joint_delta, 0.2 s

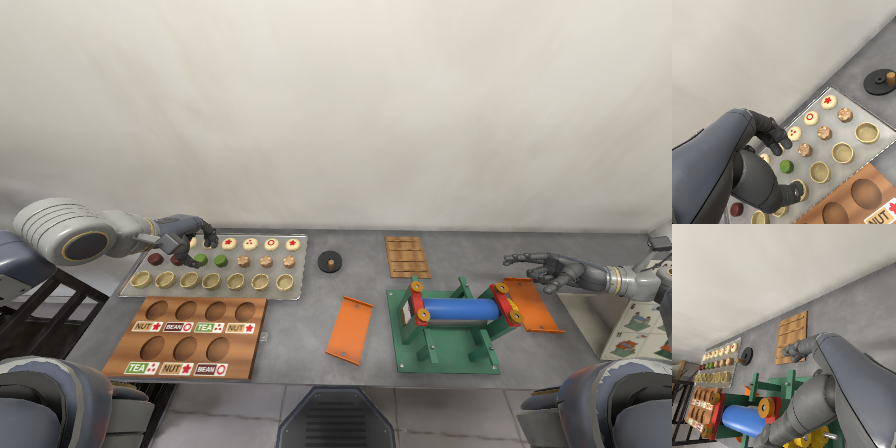R joints 85 66 -78 42 129 -101 -4, 383 -464 1043, -17 97 -20, 91 8 -40, 96, tips 15 -10 124, 24 104 125, 6 104 125, -10 41 66, -21 39 60. L joints 94 97 -88 124 82 -53 25, 401 303 1103, 0 0 -100, -98 18 0, 40, tips 15 -19 125, 24 -75 126, 6 -75 125, -10 -40 66, -21 -39 60. Torso joints 668. Base. Head 0 48. Camera 110 -1 1527, 67 0 -74, 0 -100 0

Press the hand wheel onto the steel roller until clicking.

R424496509533485544411500t500500500i500500500m500500500r500500500l500500500 L502499498501498501500500t500500500i500500500m500500500r500500499l500500499 T501 B500500500
